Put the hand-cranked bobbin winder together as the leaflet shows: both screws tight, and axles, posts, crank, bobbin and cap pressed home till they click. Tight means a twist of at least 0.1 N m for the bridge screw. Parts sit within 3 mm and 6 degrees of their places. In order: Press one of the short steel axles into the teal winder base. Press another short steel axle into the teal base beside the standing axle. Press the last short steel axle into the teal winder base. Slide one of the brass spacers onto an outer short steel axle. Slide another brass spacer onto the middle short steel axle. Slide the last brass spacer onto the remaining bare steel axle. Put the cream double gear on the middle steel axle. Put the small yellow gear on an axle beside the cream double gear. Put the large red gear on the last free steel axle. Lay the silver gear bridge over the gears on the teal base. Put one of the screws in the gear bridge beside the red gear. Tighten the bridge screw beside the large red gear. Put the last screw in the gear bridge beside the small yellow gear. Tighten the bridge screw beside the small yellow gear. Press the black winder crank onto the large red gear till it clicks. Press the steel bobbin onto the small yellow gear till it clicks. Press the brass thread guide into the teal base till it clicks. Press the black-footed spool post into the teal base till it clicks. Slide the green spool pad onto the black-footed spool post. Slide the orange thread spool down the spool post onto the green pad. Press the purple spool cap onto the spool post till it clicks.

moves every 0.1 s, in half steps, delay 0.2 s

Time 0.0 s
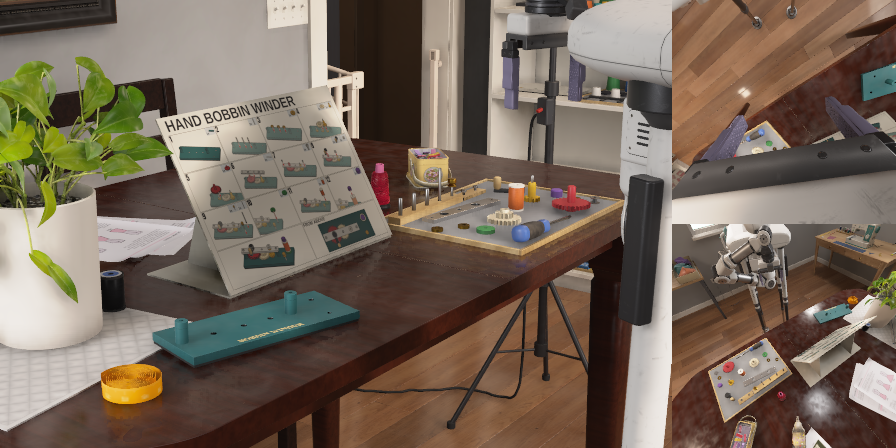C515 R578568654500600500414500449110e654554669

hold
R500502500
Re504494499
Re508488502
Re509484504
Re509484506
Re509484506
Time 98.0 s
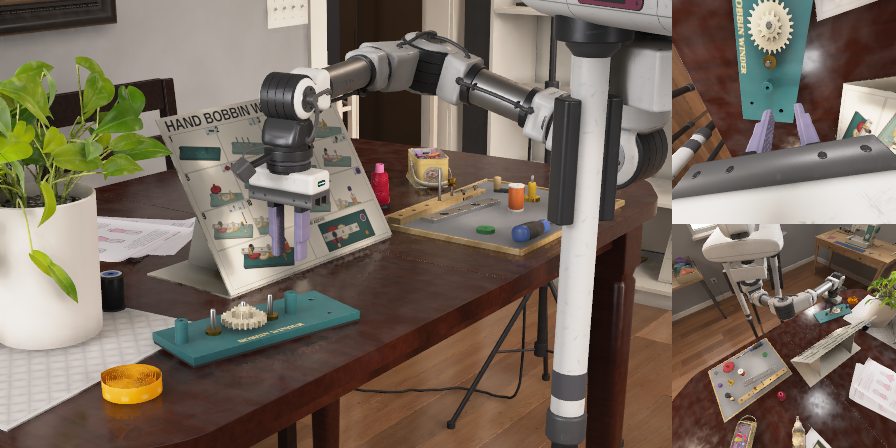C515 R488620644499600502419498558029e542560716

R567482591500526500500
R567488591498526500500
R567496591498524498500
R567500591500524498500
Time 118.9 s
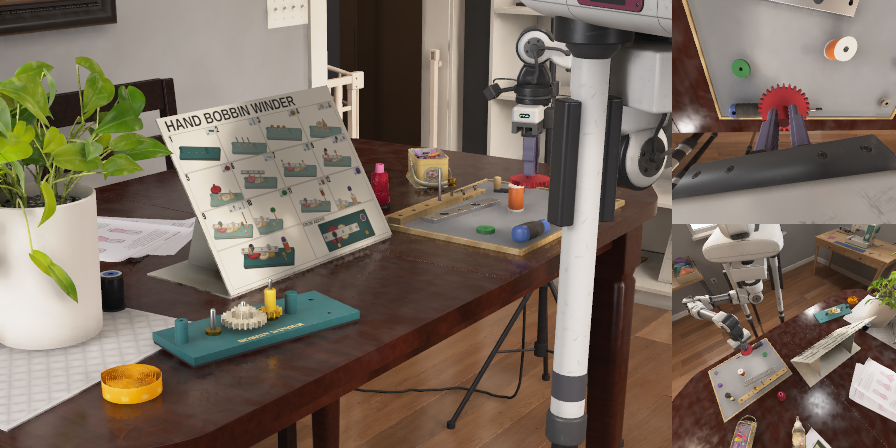C515 R586616746500600500537499593015e673573724

R425480418500480500500
R425480418498480500500
R424480420498478502500
R422482419500478502500
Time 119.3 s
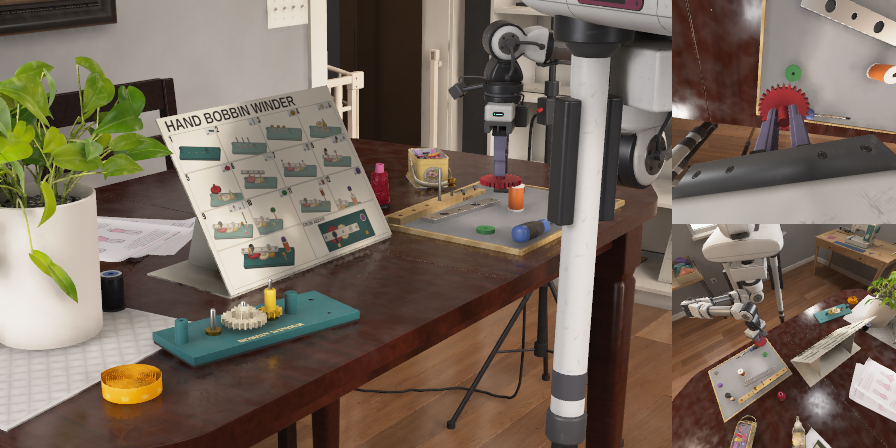C515 R570612728501600501523499597015e659566734

R422488419500478502500
R422494419500478500500
R422498419498478500500
R423500417498478502500
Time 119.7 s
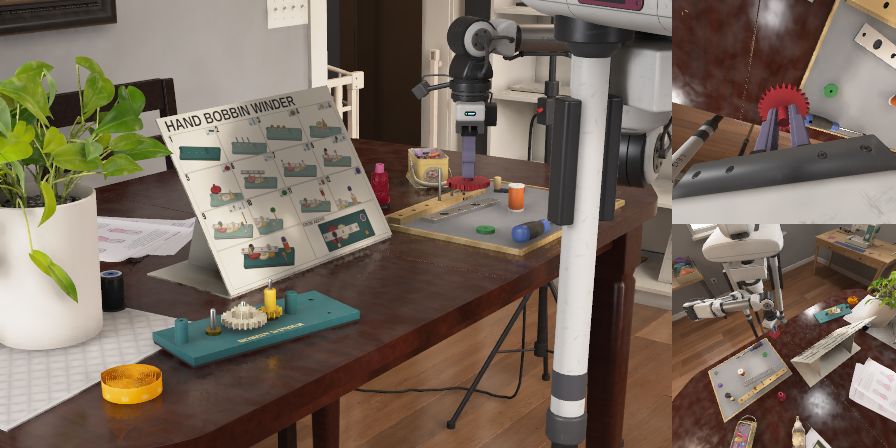C515 R554609711501600501506499600015e637558743

R423500417500478502500e373484515
R422500419500478500500e360512517
R422500419500478500500e360514505
R422500419500478502500e370498486
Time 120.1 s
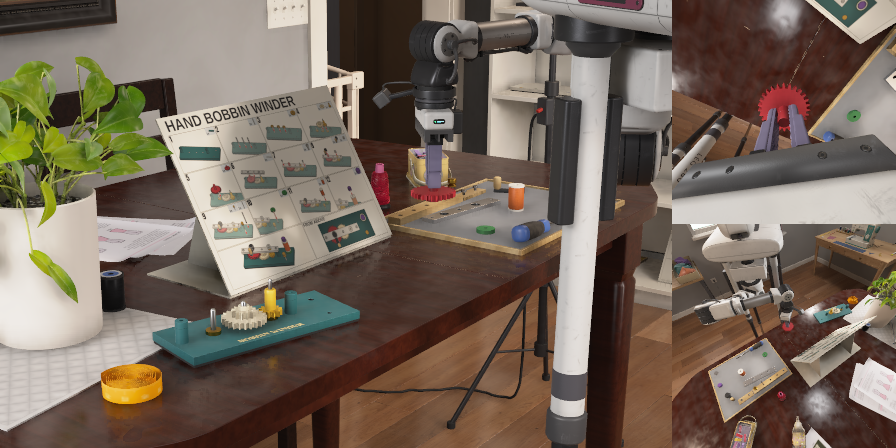C515 R537609693501600501489499599015e609555746

R423498417500478502500
R423498417500478502500e376508469
R422500419500478502500e374528465
R424502420500480500500e383520454
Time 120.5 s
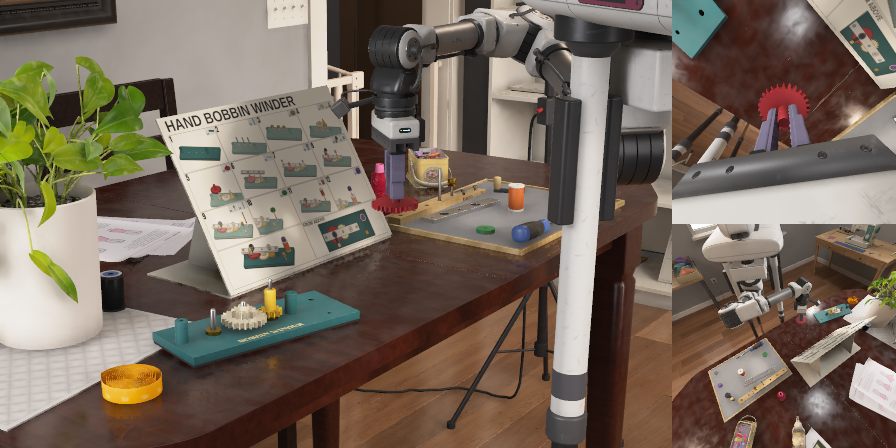C515 R520609675500600501473499596015e581555741

R424500420500480500500
R423500417500478502500
R422502419500478502500
R424506420500478502500
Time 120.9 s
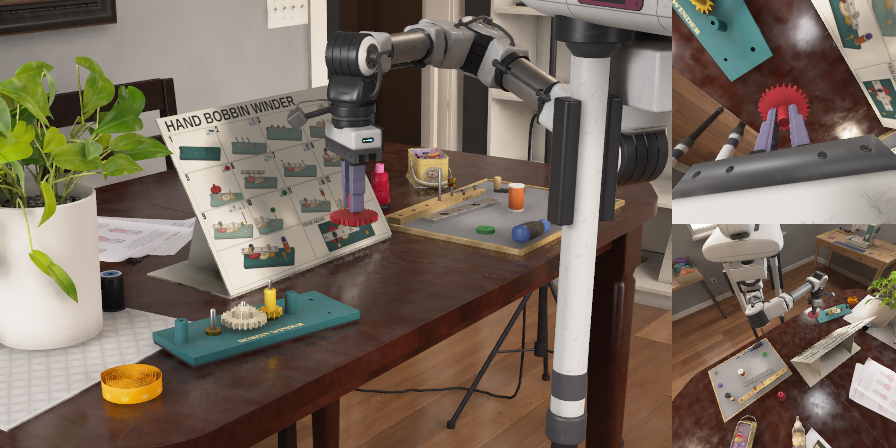C515 R504609658501600501458499591015e557557729

R424508420500478502500
R422508419500478502500
R422508421500478502500
R422508421500478502500
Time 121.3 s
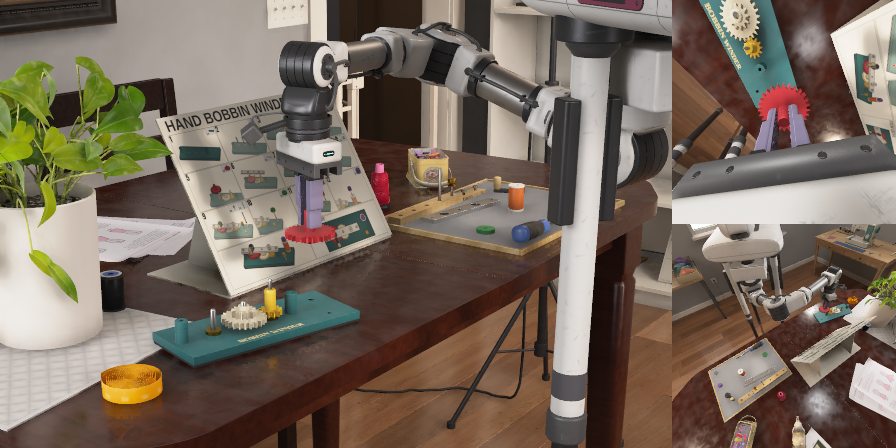C515 R487611640500600502444499583015e539559712

R422510421500478502500
R422510421500478502500
R427518424500480502500
R434526434500482502500
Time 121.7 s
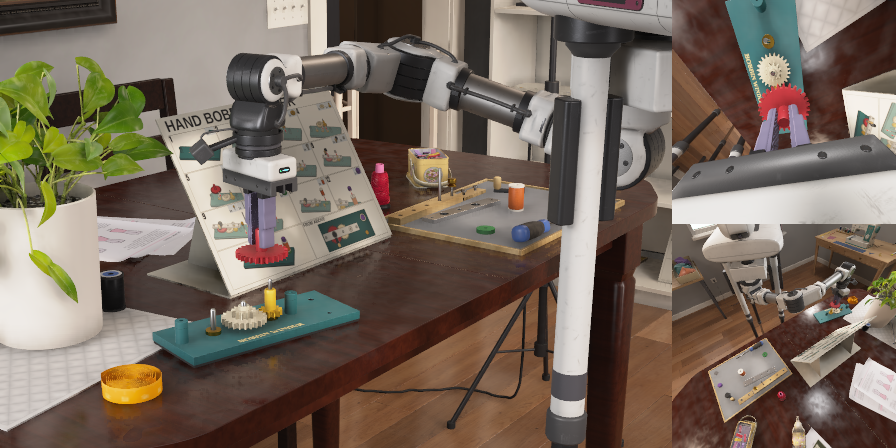C515 R471613623500600501431499572015e527562691

R449528449500486502500
R464526466500490502500
R480516486
R492504498500498502500
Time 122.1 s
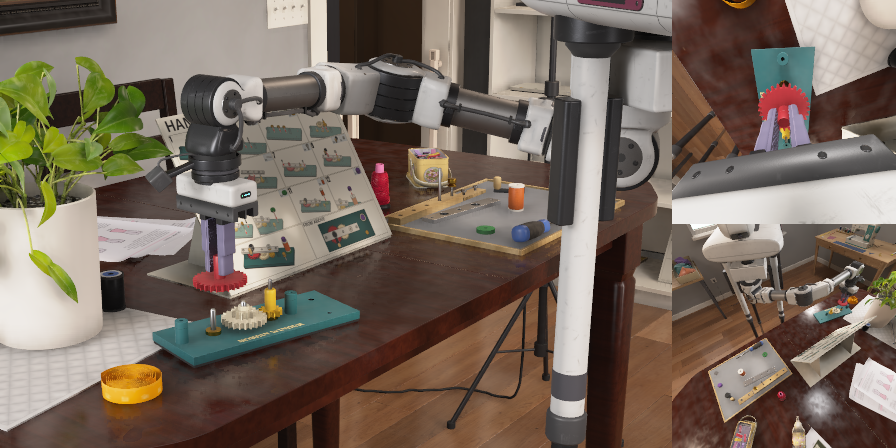C515 R460619611500600502424499564015e522567675

hold
R500500502
hold
hold
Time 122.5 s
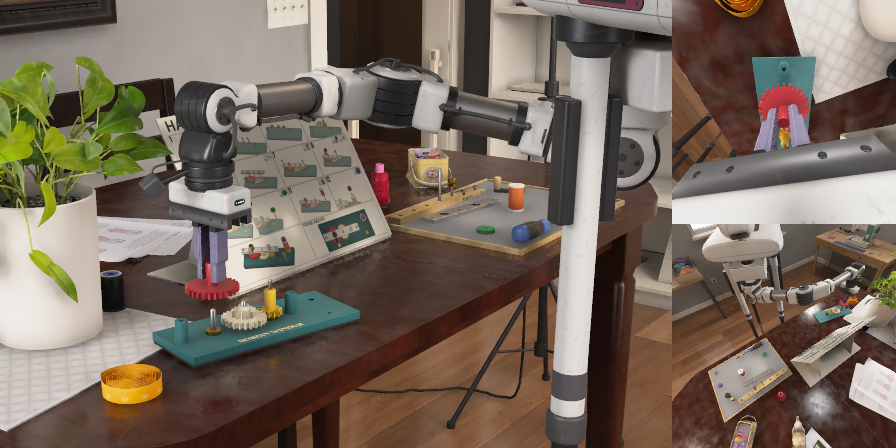C515 R459620610499600501423498564015e522568674

R500502500
R500506500
R500510500
R500512502
R500512502
R500510500
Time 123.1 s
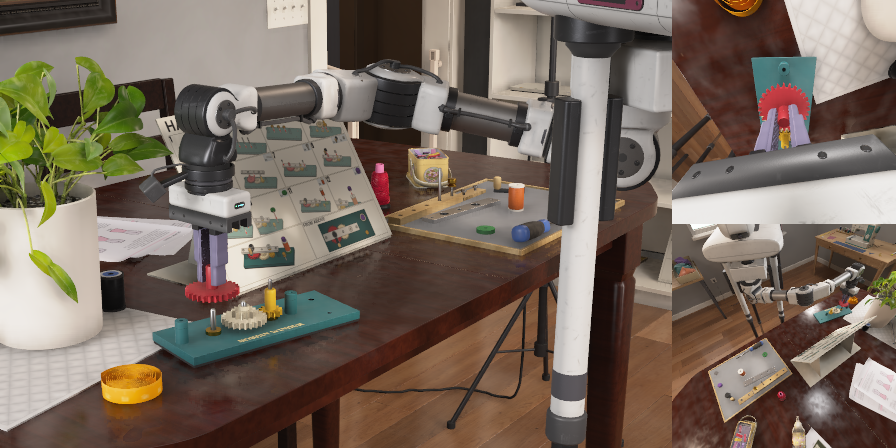C515 R459621610499600502423498564015e521569675

R500510500
R500510500
R500512500
R500512498
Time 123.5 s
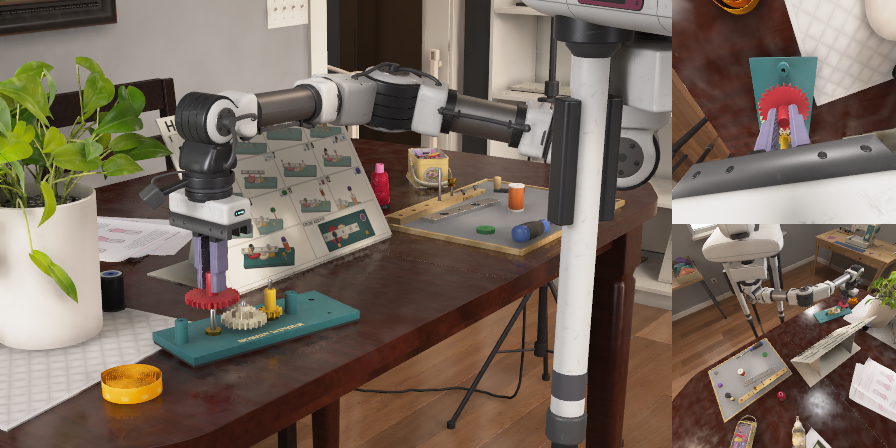C515 R459624611499600502423498564015e521570675

R500510500
R500510500
R500512500
R500512500
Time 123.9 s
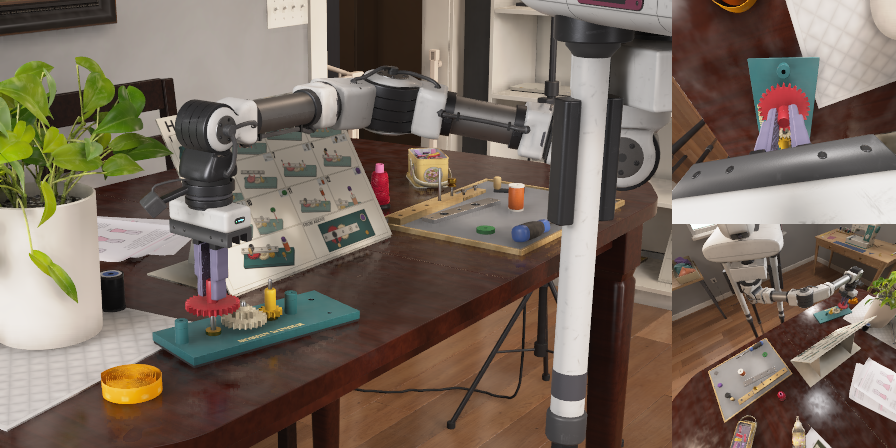C515 R459626611499600501423498564015e521571675

R500512500
R500512500
R500510500
R500510502
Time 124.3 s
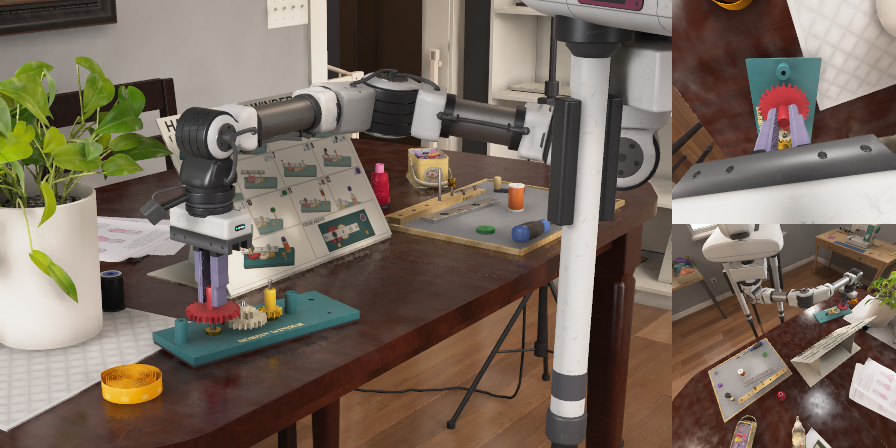C515 R459629611499600501423499564015e521572676

R500512502
R500512500
R500510500
R500508500
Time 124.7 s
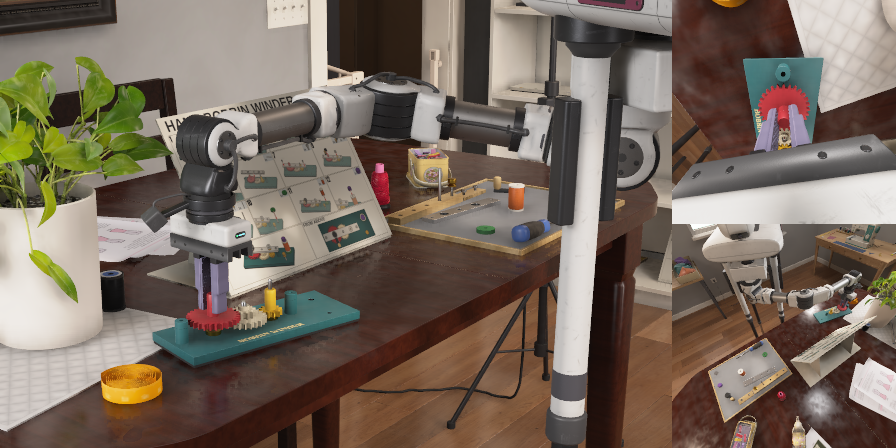C515 R459631611499600501423498564015e521573676

hold
R500508500
hold
R500500500
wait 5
R500502500500500500510
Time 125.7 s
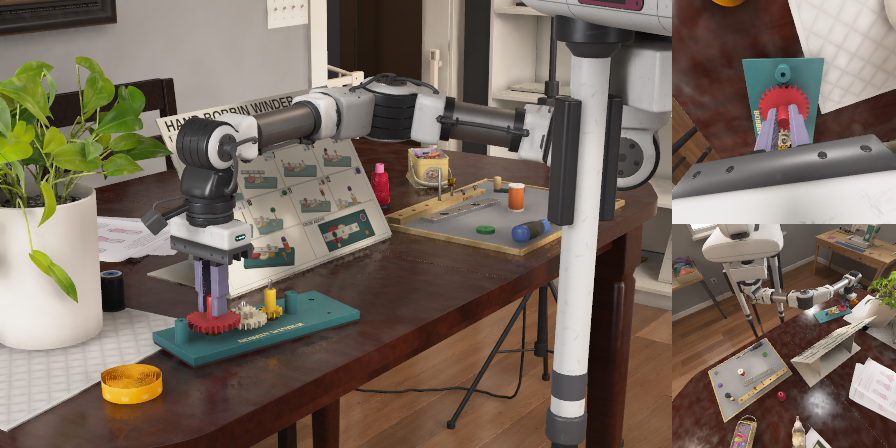C515 R459632611499600501423498564015e521573676

hold
hold
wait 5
R500472500
R505448505500502500519
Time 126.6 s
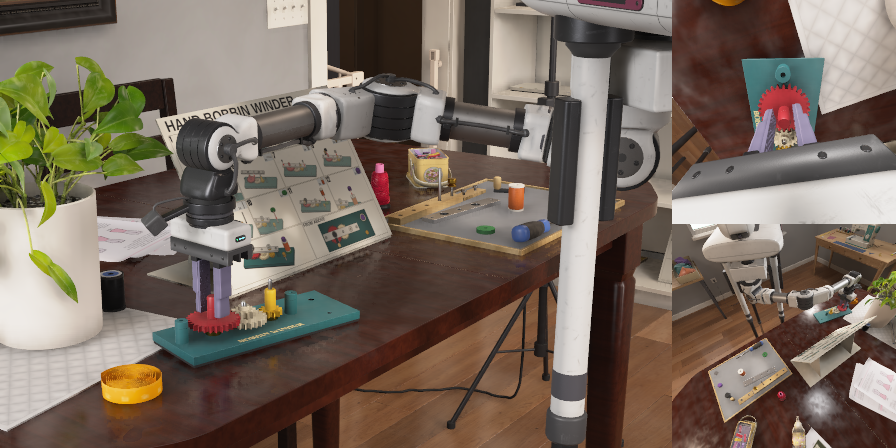C515 R459632611499600501423498564025e521573676

R529444526500518500500
R555456550500536500500
R572470567500546500500
R578484577500552498500
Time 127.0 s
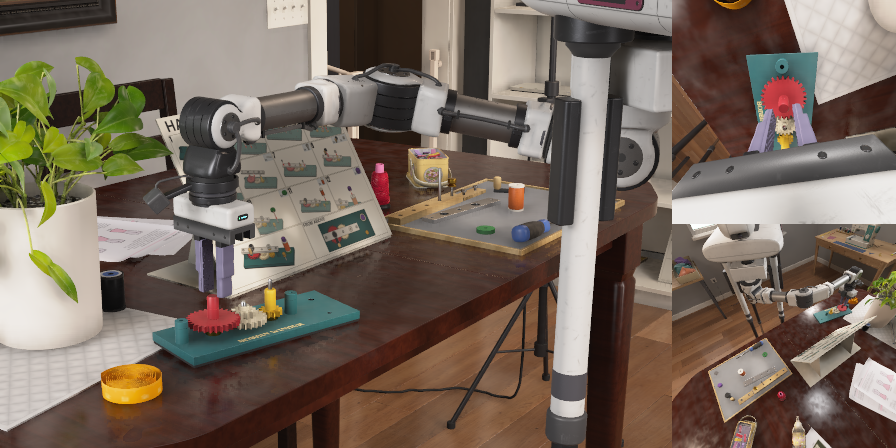C515 R463622614499600501429498570036e524567684

R580490581498554498500
R577492585498554498500
R576492587500554498500
R575490586500554498500
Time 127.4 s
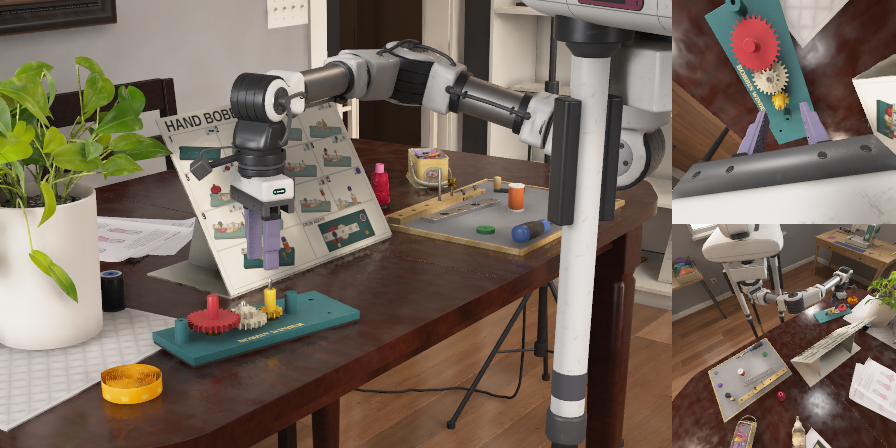C515 R479619631499600501460499592044e534561705

R572492588500556498500
R569492591498556498500e577500583
R567494595498554498500e579520583
R565496595500554500500e587512575
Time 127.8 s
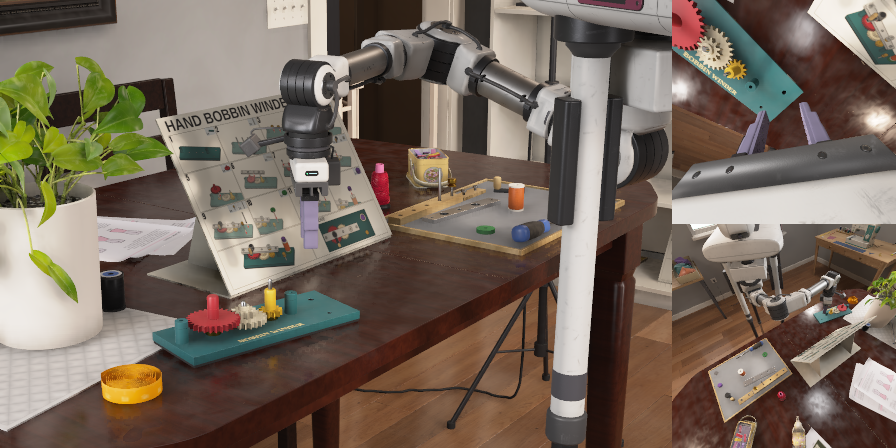C515 R495617649500600502500498600044e550557724

R563500594500554500500
R562500596500554498500
R560500598500554498500
R558500599500554498500
